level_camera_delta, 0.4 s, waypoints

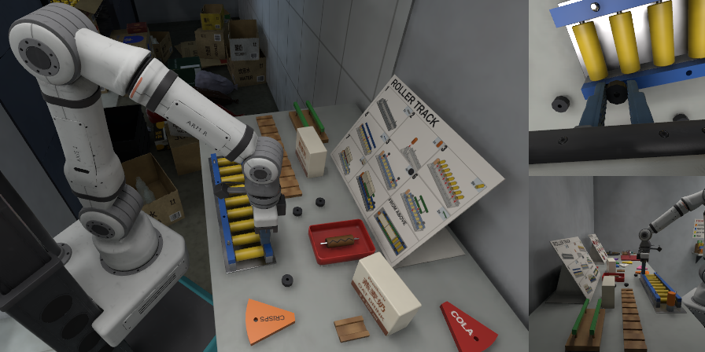R -5 619 454, 0 100 -1, -8 1 100, 23. Base. Camera 683, -1 69 72, 100 1 0

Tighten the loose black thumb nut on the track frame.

R502500499501604499494 B500500500
